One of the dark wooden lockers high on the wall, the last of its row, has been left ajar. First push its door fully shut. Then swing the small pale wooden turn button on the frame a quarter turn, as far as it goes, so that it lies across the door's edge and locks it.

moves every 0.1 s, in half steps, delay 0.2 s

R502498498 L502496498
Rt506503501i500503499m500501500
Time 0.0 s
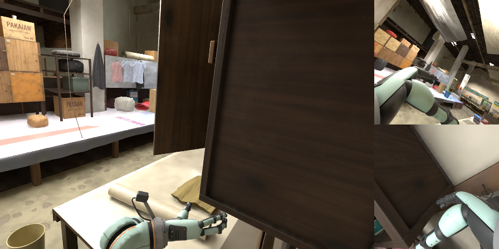C515 R518583353557507582582486444081t513490603i518589604m503590605e465635381 L315571374566504575570534437081t513510603i518411604m503411605e270642310

Rt531522501i501508497m500508499
Rt549548489i503521488m500519496
Rt543570472i504527481m500530487
Rt510576460i504523481m500529483
Rt487556468i502514486m500516489
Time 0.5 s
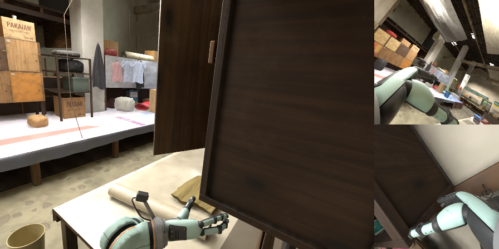C515 R518583353557507582582486444077t542508604i519597601m503598604e465635381 L315571374566504575570534437081t513510603i518411604m503411605e270642310

Rt484528484i501503497m500508493
Rt491508496i499499501m500502498
Rt496494506i494479516m500480512
Rt492482510i492451523m500440514
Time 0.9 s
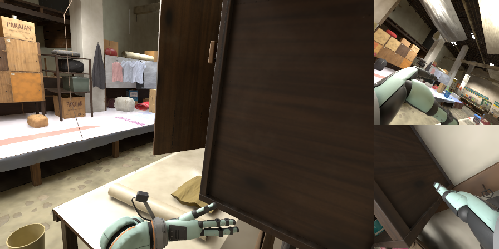C515 R518583353557507582582486444027t554583565i522619584m503625590e465635381 L315571374566504575570534437081t513510603i518411604m503411605e270642310

Rt483470509i494433517m501417486
Rt473463499i498445506m502435462
Rt476470494i500469498m502469464
Rt484480494i501486497
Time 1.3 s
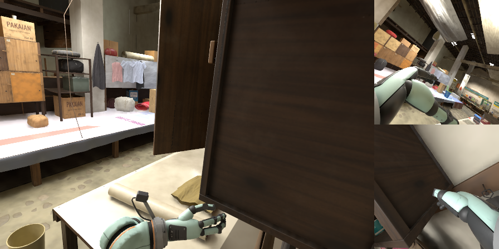C515 R518583353557507582582486444000t543569575i514575607m504568602e465635381 L315571374566504575570534437081t513510603i518411604m503411605e270642310

Rt493492497i500494499m500498494
Rt496496498i500496499m500499496
R496494499498502498500
R484486503493504495500m500500498
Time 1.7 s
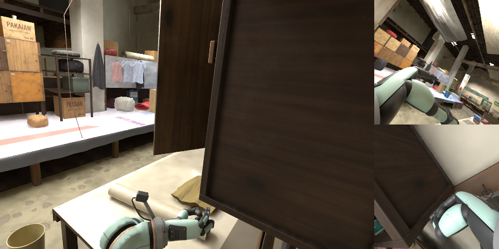C515 R518583353557507582582486444000t520539569i515543605m505537566e465635381 L315571374566504575570534437081t513510603i518411604m503411605e270642310

R468478514484504489500i500499500
R452468527475508484500i500499500
R437460542465510478500
R426456560456512473500 L502498498
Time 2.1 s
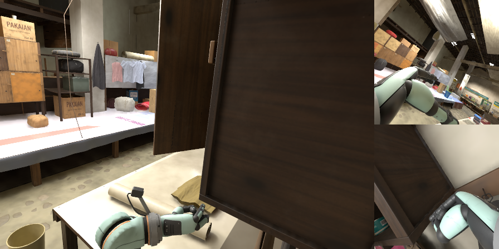C515 R514580355559510580580479444000t518538568i514541605m505537563e464636382 L315570374566504575570534437081t513510603i518411604m503411605e270642310

R424458573452512472500e497518505
R424460583452512472500e495516507
R427466591452512472500e491514506
R428472595454512472500e495514505
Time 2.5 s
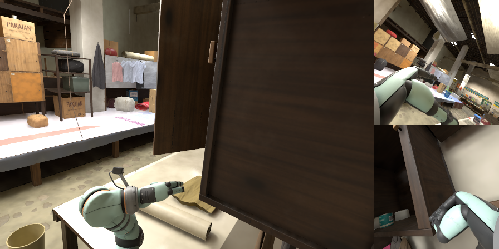C515 R498572368569522569568448448000t517537568i514540605m505537562e462639383 L315571374566504575570534437081t513510603i518411604m503411605e270642310

R428478597454512470500
R428482597455512468500
R429488599455510468500
R429492600455510466500
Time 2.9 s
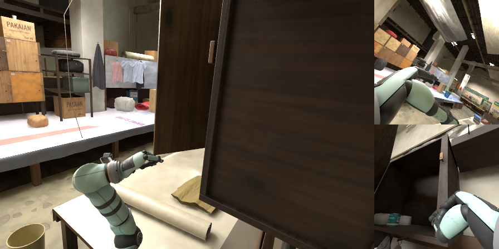C515 R482566388581527551548419466000t517537568i514540605m505537562e460641384 L315571374566504575570534437081t513510603i518411604m503411605e270642310

R433496600455512464500e492496499
R439502599457512463500e494494499
R453506598457512463500e496492499 Le500500498
R469510599455516464500e500494500
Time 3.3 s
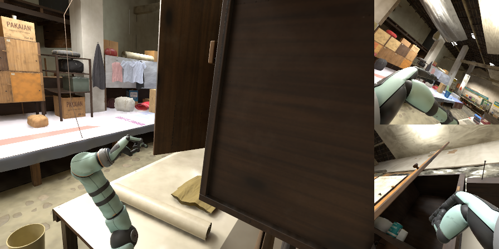C515 R466565410592519533523403494000t517537568i514540605m505537562e457641384 L315571374566504575570534437081t513510603i518411604m503411605e270642309

R497510596457518465500e508488497 Le501504508
R524510589458518469500 L504496497
R544510575463518474500
R556506559470518479500
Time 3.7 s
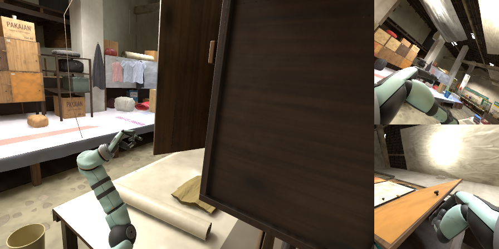C515 R458566431599501516497403525000t517537568i514540604m505537562e457639383 L314571374566504575570534437081t513510603i518411604m503411605e270641309

R552504539477512486500
R541502523486508490500
R525500512493504495500
hold
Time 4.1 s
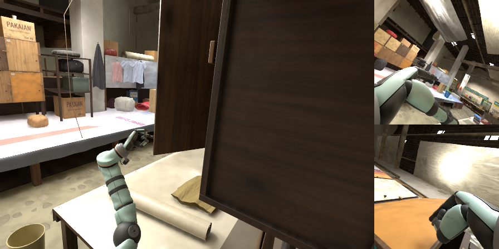C515 R468568445599487503488413548000t517537568i514540604m505537562e461637382 L315571374566504575570534437081t513510603i518411604m503411605e270642309

hold
R504498497
hold
hold
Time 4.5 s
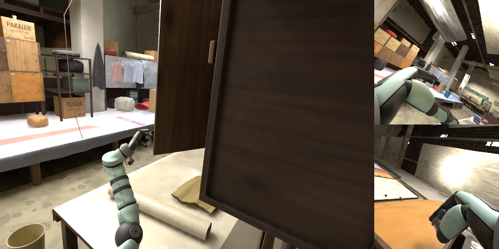C515 R470568447599485501487415551000t517537568i514540604m505537562e462636382 L315571374566504575570534437081t513510603i518411604m503411605e270642309

hold
R505496493
hold
R503496495
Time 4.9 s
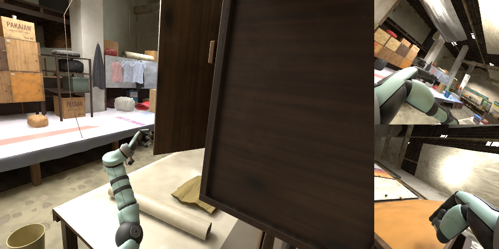C515 R471568447599485502487415551000t517537568i514540604m505537562e462637382 L315571374566504575570534437081t513510603i518411604m503411605e270642309

hold
hold
R509500484494510499500
R517502468489520498500
R526502455487526496500
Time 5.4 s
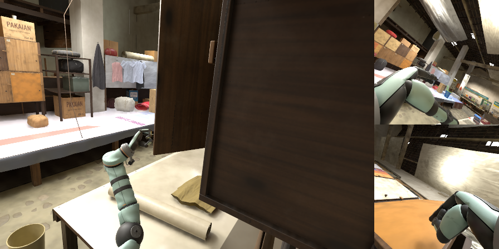C515 R471568447599485502487415551000t517537568i514540604m505537562e462637382 L315571374566504575570534437081t513510603i518411604m503411605e270642309

R535502445487526496500
R541500436489520498500
R549498426494512501500e565518488
R561498413494508503500e578516480
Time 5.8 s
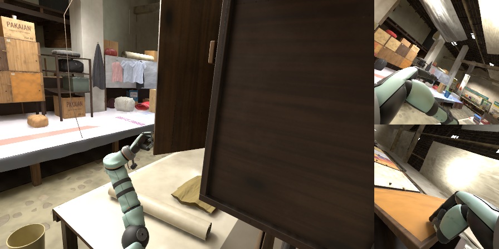C515 R475569438597482487494421561000t517537568i514540605m505537562e469639382 L315571374566504575570534437081t513510603i518411604m503411605e270642309

R570498408494508503500
R575496409494508503500
R576496413495508505500
R575498419495508505500
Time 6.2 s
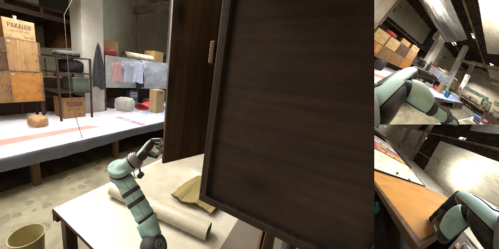C515 R488569420596481482498425566000t517537568i514540605m505537562e486644378 L315571374566504575570534437081t513510603i518411604m503411605e270642309

R572496428494506503500e561506458
R566496437496504503500e555502457
R559498444498504502500e546504461
R551498456498504502500e536500465
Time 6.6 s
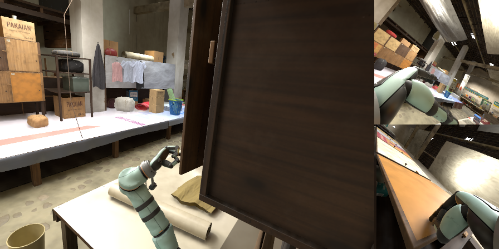C515 R504569403596482478502428569000t517537568i514540605m505537562e501646369 L315571374566504575570534437081t513510603i518411604m503411605e270642309

R540496464498502502500
R531496472498502502500
R525498479
R519498482
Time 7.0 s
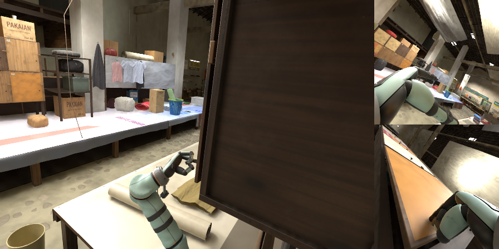C515 R515569393596483477504429570000t517537568i514540605m505537562e510647360 L315571374566504575570534437081t513510603i518411604m503411605e270642310

R516496485
R514496487498500502500
R514498487
R510498490
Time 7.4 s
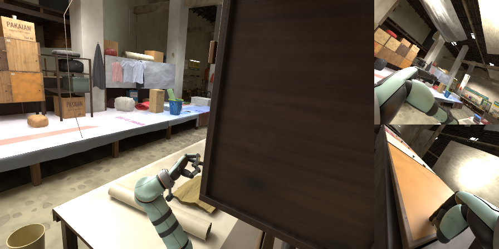C515 R520569390596483476505430571000t517537568i514540605m505537562e513647357 L315571374566504575570534437081t513510603i518411604m503411605e270642310

R510496490
hold
R510498490i500501500
hold
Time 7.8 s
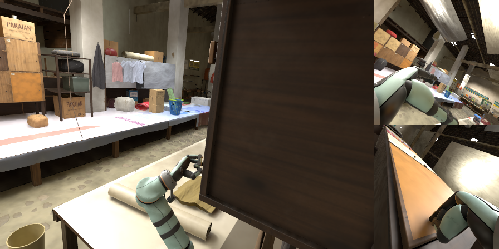C515 R521569389596483477506430572000t517537568i515540604m505537562e515647355 L314571374566504575570534437081t513510603i518411604m503411605e270642310

hold
R498490490i500502501
R486480488
R471460485
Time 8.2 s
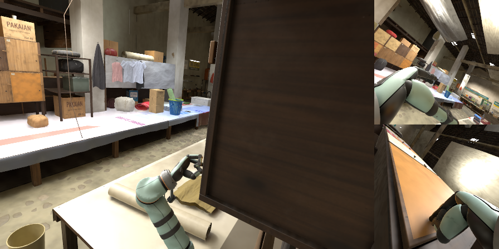C515 R521569389596483477506430572000t517537567i515540604m505537562e515647355 L314571374566504575570534437081t513510603i518411604m503411605e270642309

R456440482502500498500i499501500
R455418476501500494500i500499500
R464400470502500491500
R475388462504498489500e463424497
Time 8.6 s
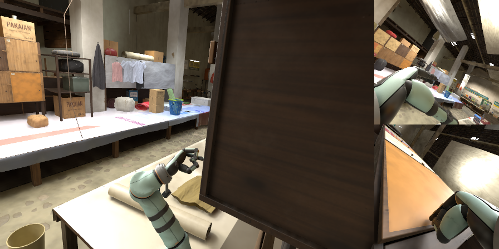C515 R516561385596484476506430571000t517537567i515541605m505537562e508642361 L316570373566504575570534437081t513510603i518411604m503411605e270642310

R482384457502498489500e463420486
R488386455502498489500
R489396461502498489500
R489420472502498491500
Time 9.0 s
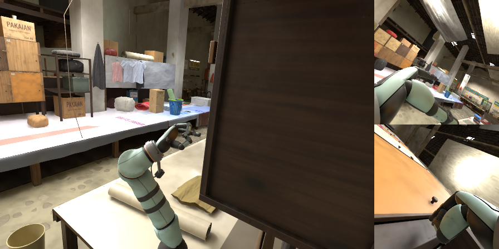C515 R509538379595480476502429570000t517537567i515540605m505537562e498625361 L315571374566504575570534437081t513510603i518411604m503411605e270642309

R490446481503498493500
R496472491
hold
hold
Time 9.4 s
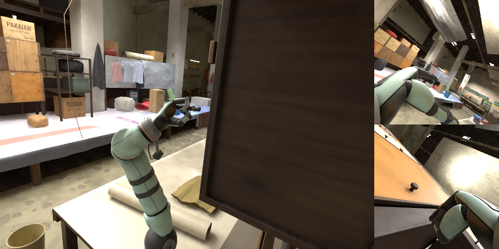C515 R506520372594476477498427568000t517537567i515540605m505537562e490613358 L315571374566504575570534437081t513510603i518411604m503411605e270642310

hold
hold
R501490494e497496505 L501488494e498488488
R501476492e488486510 L501476494e497472474
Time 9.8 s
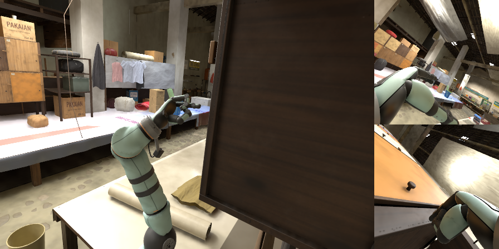C515 R507519372594475477497427568000t517537567i515540605m505537562e490613358 L315571374566504575570534437081t513510603i518411604m503411605e270642309

R502464491e484474511 L501464492e498458468
R502454491e481466510 L502454491e501450471
R501446494e477456506 L503444493e503444481
R502446500e478454504 L502444498e504446487
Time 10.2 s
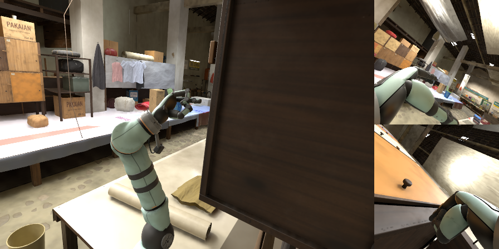C515 R507515371594475477497427568000t517537567i515540605m505537562e488609359 L315566373566504575570534437081t513510603i518411604m503411605e269636305

R500454502e486460503 L500452500e502454487
R500460502e491464504 L500458502e500458490
R500456502e489462504 L500458500e500458490
R502456498e490462502 L502458500e500456488
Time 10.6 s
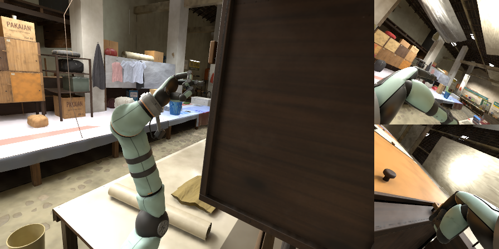C515 R507504371594475477497427568000t517537567i515540605m505537562e484599360 L315554372566504575570534437081t513510603i518411604m503411605e270624301

R500460498e492466503 L502458498e500458490
R500460498e491466504 L502458498e501460494
R502458498500500500500e491464504 L502458500e501460494
R500458502e489464506 L502458500e501458494
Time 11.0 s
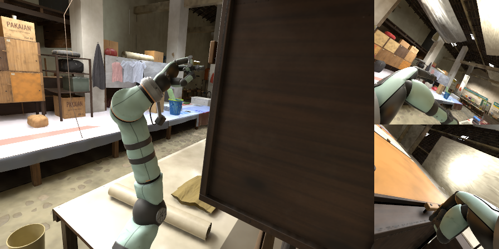C515 R507496371594475477497427568000t517537567i515540605m505537562e481591360 L315547373566504575570534437081t513510603i518411604m503411605e271614299

R502460502e487466508 L500460500e499458492
R502468500e490472512 L500468500e497460486
R500478500e490484514 L502478500e497472484
R502490498500500500500e490494510
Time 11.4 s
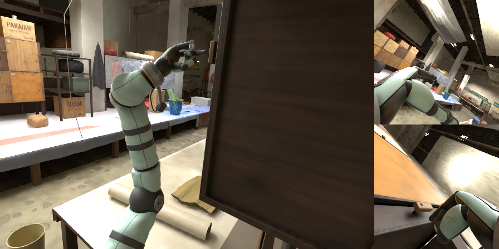C515 R507486372594475477497427568000t517537567i515540605m505537562e479583361 L315537373566504575570534437081t513510603i518411604m503411605e271604298

hold
hold
hold
hold
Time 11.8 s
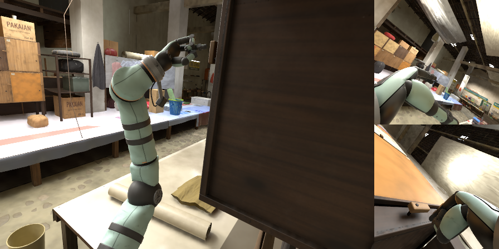C515 R507483372594474477497427569000t517537567i515540605m505537562e477581364 L315535374566504575570534437081t513510603i518411604m503411605e270601296

R510496498
R517494505
R523492514
R526492520
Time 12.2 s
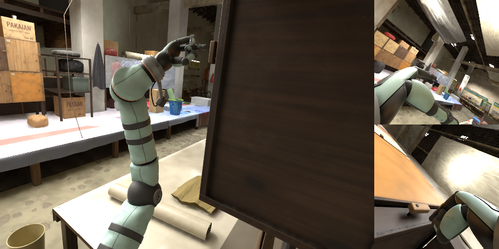C515 R507483373594474477497427569000t517537567i515540605m505537562e477581363 L315535374566504575570534437081t513510603i518411604m503411605e270601296

R525492524
R523494524
R521500525
R521508525
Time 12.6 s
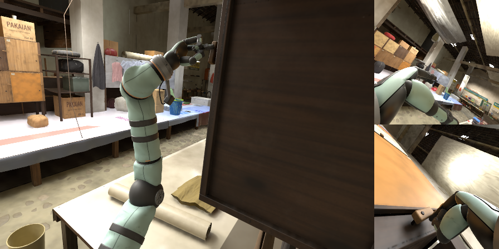C515 R512482377594475477497427568000t517537567i515540605m505537562e479580362 L315534374566504575570534437081t513510603i518411604m503411605e270601296

R520514519
R514516512i499500500
R509512506
R506508501
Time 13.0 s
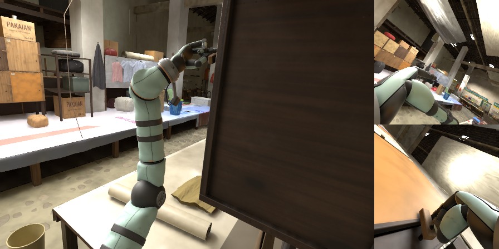C515 R515484383594474477497427568000t517537567i515541605m505537562e481581362 L315535374566504575570534437081t513510603i518411604m503411605e270601296

R504504497
Ri500497499
hold
Ri501495498
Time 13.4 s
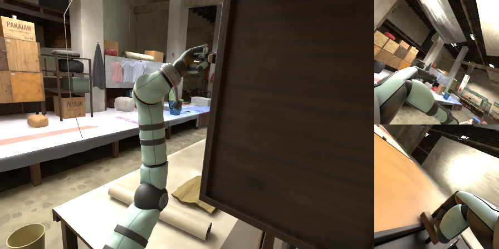C515 R516486384594474477497427568000t517537567i514543606m505537562e482583363 L315534374566504575570534437081t513510603i518411604m503411605e270601296

R502498498
R494496503
R483494509i500497499
R462498515i500497499
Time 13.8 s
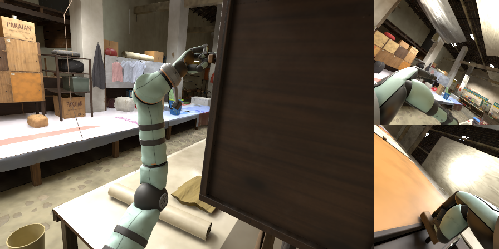C515 R516486384594474477497427568000t517537567i514543605m505537562e482583363 L315534374566504575570534437081t513510603i518411604m503411605e270601296

R438506517i500497499
R415522516
R402536510i500500501
R399546506
